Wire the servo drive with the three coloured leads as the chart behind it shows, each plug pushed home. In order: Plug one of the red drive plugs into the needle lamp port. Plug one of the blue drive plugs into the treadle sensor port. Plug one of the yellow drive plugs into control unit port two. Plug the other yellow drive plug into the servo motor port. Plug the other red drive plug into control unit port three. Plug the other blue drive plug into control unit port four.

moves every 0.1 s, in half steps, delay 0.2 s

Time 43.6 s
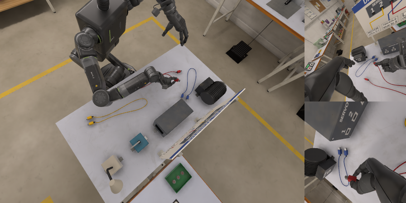C568 R550697362588514545495598481002t515535624i516560625m506545563r490543555l478542551e439688324 L538640395500600500412500547096t515512623i521394624m504394625r487393622l472396602e535613482

R481498478527512498500e480564530
R491496488514506498500e491534518
hold
hold
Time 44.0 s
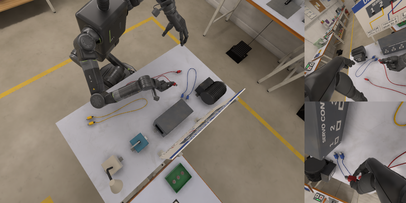C568 R546697357592504539495600501002t515535624i516560625m506545563r490543555l478542551e434700328 L538640395500600500412500547096t515512623i521394624m504394625r487393622l472396602e535613482

hold
hold
hold
R499498504
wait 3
B500498499
B498491494
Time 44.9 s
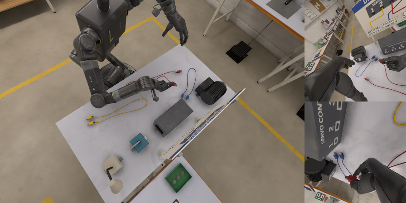C568 R546697357592503539496600502002t515535624i516560625m506545563r490543555l478542551e434702329 L538640395500600500412500547096t515512623i521394624m504394625r487393622l472396602e535613481

B496482488
B494472482
B492462476
B490455471
